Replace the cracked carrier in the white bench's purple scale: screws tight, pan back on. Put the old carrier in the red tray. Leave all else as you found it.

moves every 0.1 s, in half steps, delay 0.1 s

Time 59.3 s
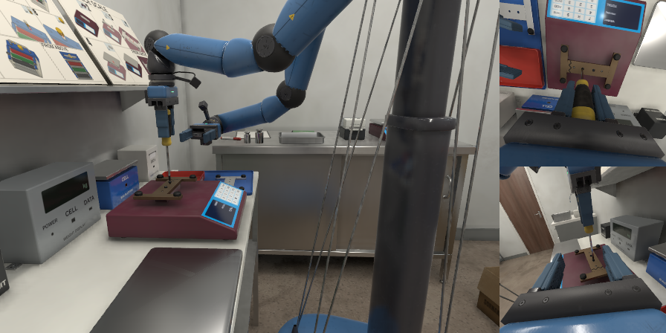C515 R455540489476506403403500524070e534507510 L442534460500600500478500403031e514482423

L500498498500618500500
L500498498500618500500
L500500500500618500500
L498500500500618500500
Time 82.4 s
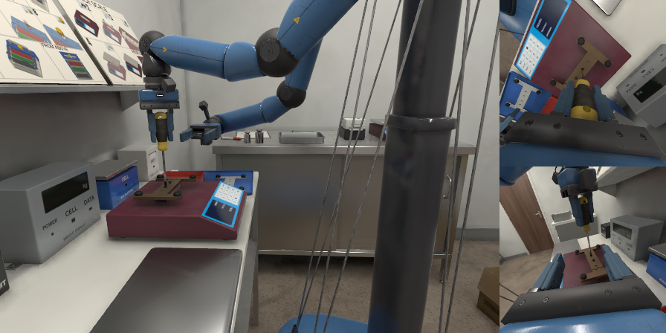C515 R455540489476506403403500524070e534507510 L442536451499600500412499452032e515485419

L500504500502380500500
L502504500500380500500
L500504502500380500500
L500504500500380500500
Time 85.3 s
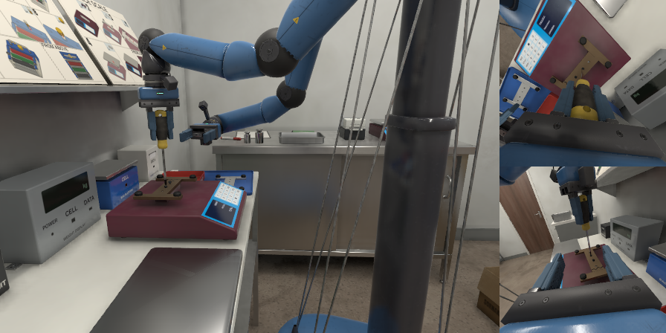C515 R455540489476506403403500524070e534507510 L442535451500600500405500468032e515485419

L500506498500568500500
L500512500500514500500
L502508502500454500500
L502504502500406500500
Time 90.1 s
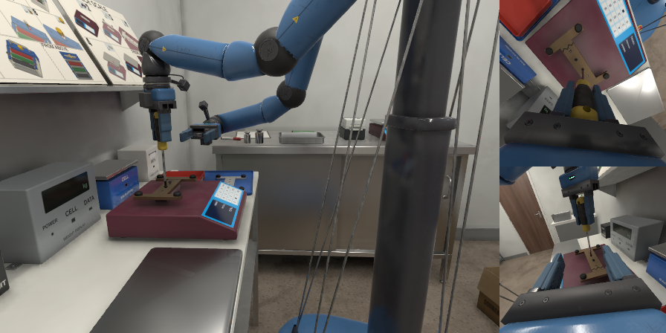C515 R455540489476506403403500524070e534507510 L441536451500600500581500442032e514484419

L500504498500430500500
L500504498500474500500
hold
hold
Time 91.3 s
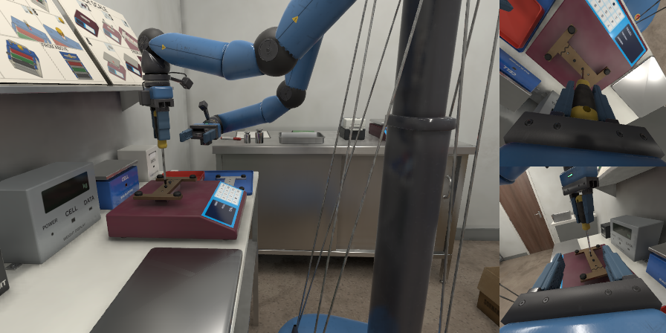C515 R455540489476506403403500524070e534507510 L442534451500600500543500410032e514484419

L502500500500618500500
L500498500500618500500
L500498498500618500500
L502498498500618500500
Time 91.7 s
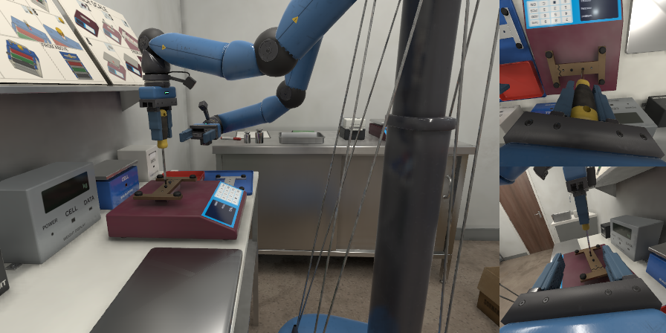C515 R455540489476506403403500524070e534507510 L442534451500600500456500410032e514484419

L502500498500618500500
L500500500500618500500
L500500500500618500500
L500500498500610502500
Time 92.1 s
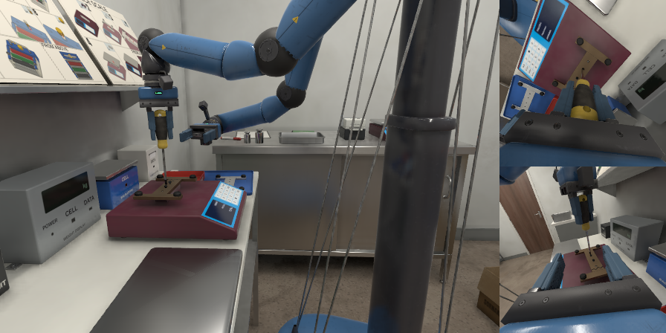C515 R455540489476506403403500524070e534507510 L442534451500600500402500478032e514485419

L500506498500568502500
L500510500500514500500
L500508502500454500500
L502504502500406500500
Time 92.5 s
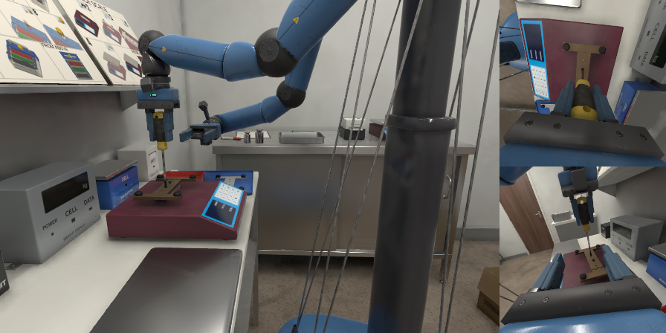C515 R455540489476506403403500524070e534507510 L441536451500600500401500512032e515485419

L502504500500384500500
L500504500502382500500
L500504500502382500500
L500504502500380500500
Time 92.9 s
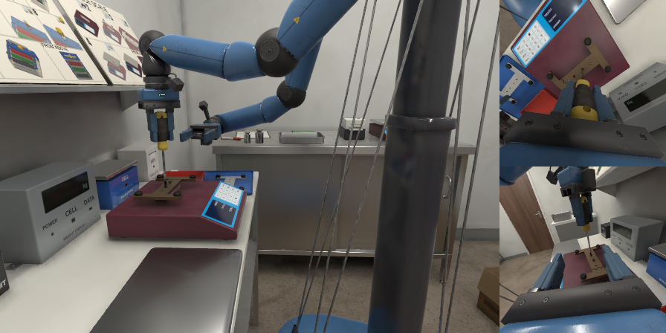C515 R455540489476506403403500524070e534507510 L442536451500600500425500434032e515485419

L500504502500380500500
L500504500500380500500
L500504500500380500500
L500504500500380500500
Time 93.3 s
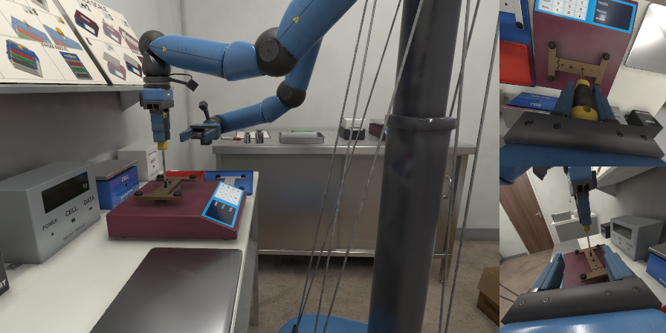C515 R455540489476506403403500524070e534507510 L442536451500600500505500400032e514485419

L500504500500380500500
L498504500500380500500
L498504500500380500500
L500504498500388500500
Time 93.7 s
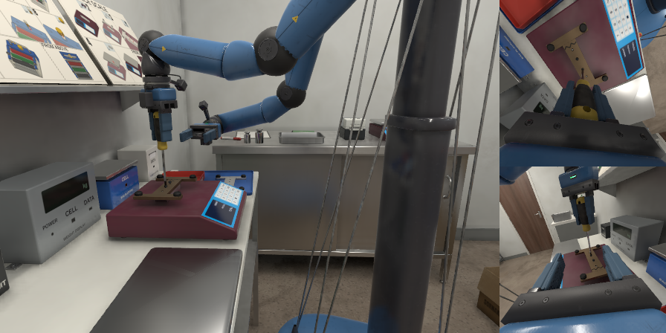C515 R455540489476506403403500524070e534507510 L441535451500600500581500442032e514484419

L500498498500430500500
L500490500500482500500
L502490500498544500500
L502494500500594500500
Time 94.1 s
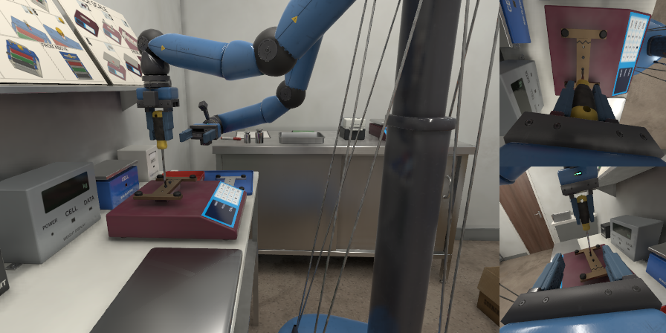C515 R455540489476506403403500524070e534507510 L441534451500600500596500473032e514484419

L502498500500614500500
L502498500500616500500
L502500500500616500500
L502500500500618500500
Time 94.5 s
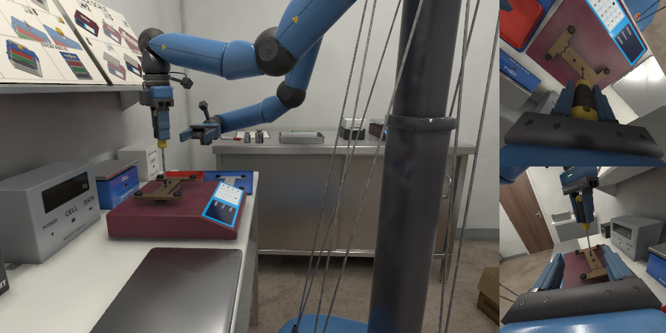C515 R455540489476506403403500524070e534507510 L442534451500600500543500410032e514484419

L502498500500618500500
L502498500500618500500
L500498498500618500500
L500500498500618500500
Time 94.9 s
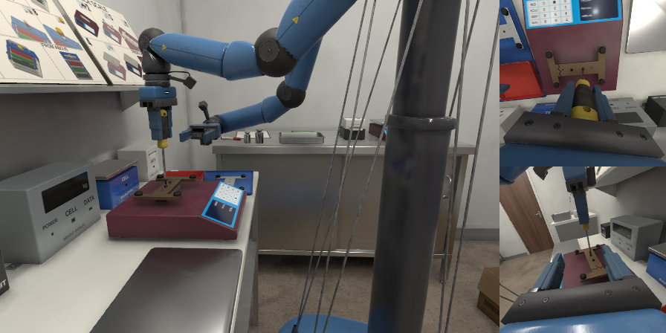C515 R455540489476506403403500524070e534507510 L442534451500600500456500410032e515485419

L500498498500618500500
L500498498500618500500
L500498500500618500500
L500500500500608500500
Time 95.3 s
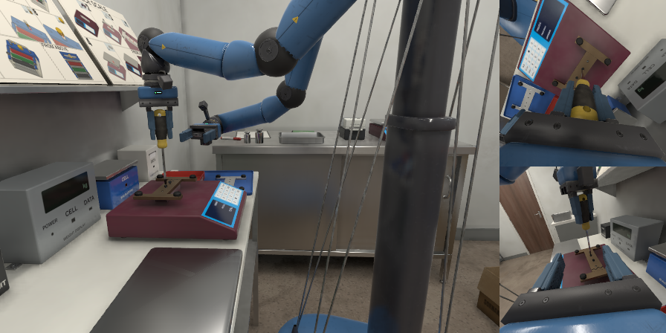C515 R455540489476506403403500524070e534507510 L442534451500600500402500479032e514485419

L500506500500568500500
L500512500500516500500
L502510500500454502500
L504504499500406500500
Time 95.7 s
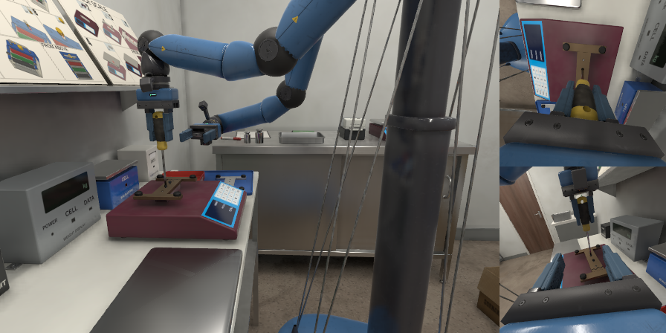C515 R455540489476506403403500524070e534507510 L441535451500600500401500512032e514484419

L502504502500384500500
L500504502500380498500
L500504502500380500500
L500504500502380500500
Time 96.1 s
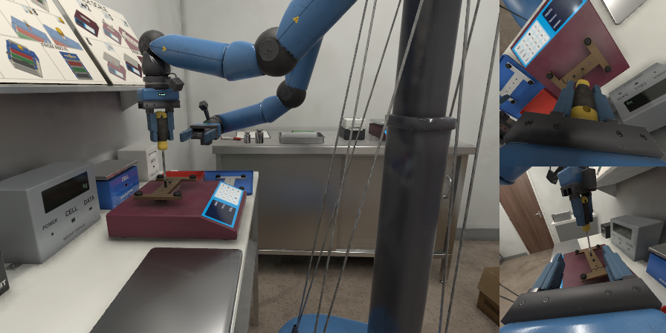C515 R455540489476506403403500524070e534507510 L442535451500600499433500426032e514484419

L500504500502380500500
L500504500500380500500
L500504502500382500500
L500504500500380500500
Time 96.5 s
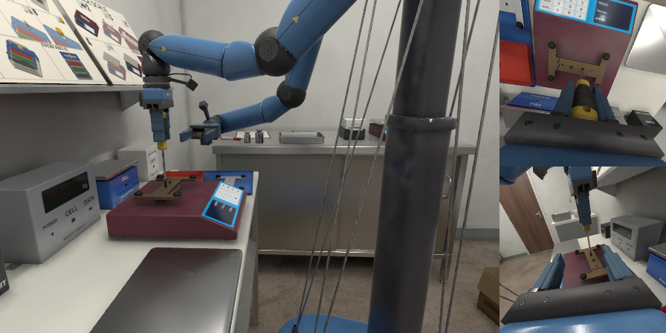C515 R455540489476506403403500524070e534507510 L442535451500600500506500400032e514484419

L500504500500380500500
L500504500500380500500
L500504500500380500500
L500504500500388500500
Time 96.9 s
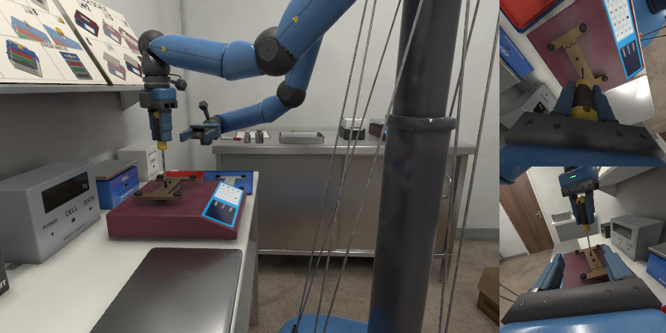C515 R455540489476506403403500524070e534507510 L441535451500600500588500452032e514484419

L500504500500430500500
hold
hold
hold
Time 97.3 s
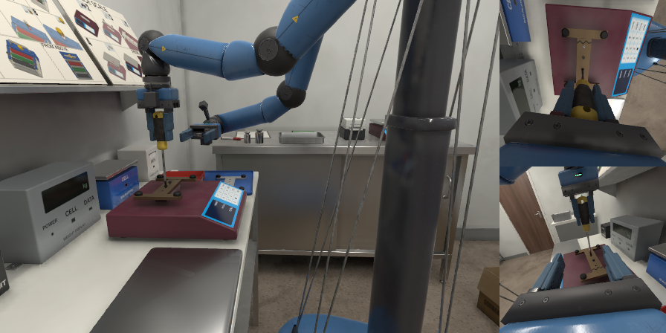C515 R455540489476506403403500524070e534507510 L441535451500600500598500480032e514484419

L500498498
L500492498500506500500
L500490500500548500500
L502494502500594500500
L502498500500614500500
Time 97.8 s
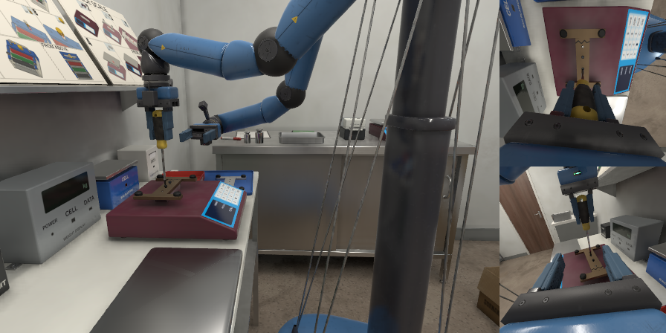C515 R455540489476506403403500524070e534507510 L441534451500600500594500465032e514484419

L502498500500618500500
L502498500500618500500
L502498500500618500500
L502500500500618500500
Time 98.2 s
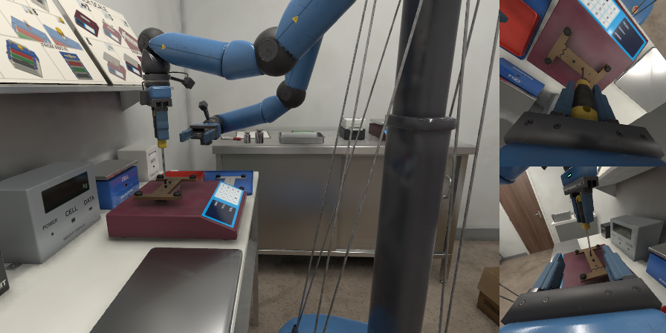C515 R455540489476506403403500524070e534507510 L442534451500600500522500402032e514484419

L502500498500618500500
L502498498500618500500
L500498498500618500500
L500498500500616500500
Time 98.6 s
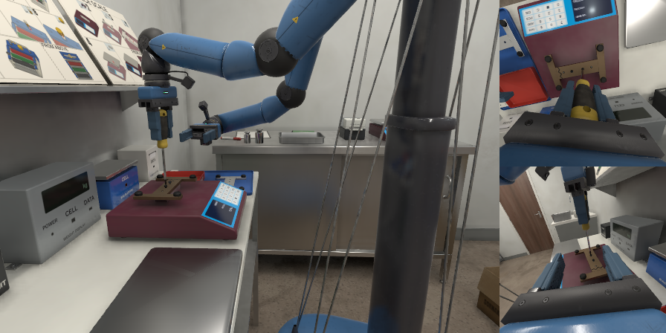C515 R455540489476506403403500524070e534507510 L442534451500600500446500416032e514485419

L500498500500618500500
L500500500500618502500
L500500498500610502500
L500506498500568500500
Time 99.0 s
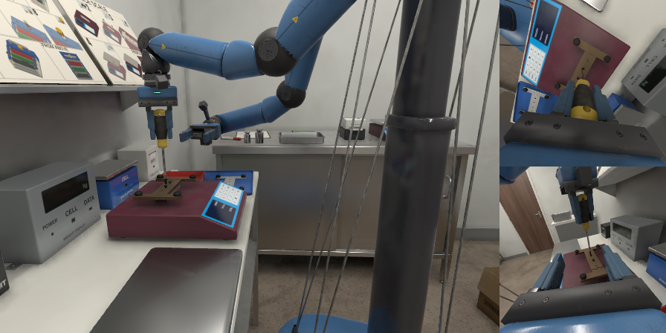C515 R455540489476506403403500524070e534507510 L442534451500600500401500489032e514485419

L500512500500516500500
L500508500500454500500
L502504502500406500500
L502504502500384500500
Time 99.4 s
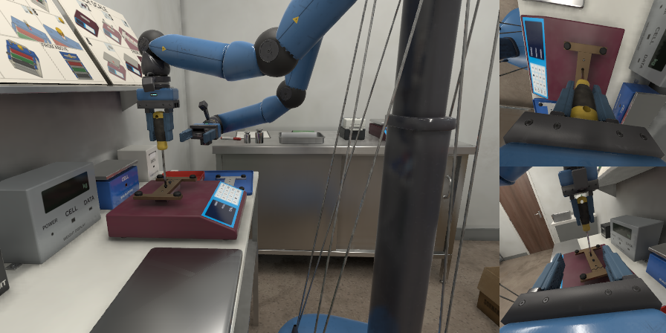C515 R455540489476506403403500524070e534507510 L441535451500600500400500504032e514485419

L502504502500380500500
L500504500502380500500
L500504500502382500500
L500504502500382500500
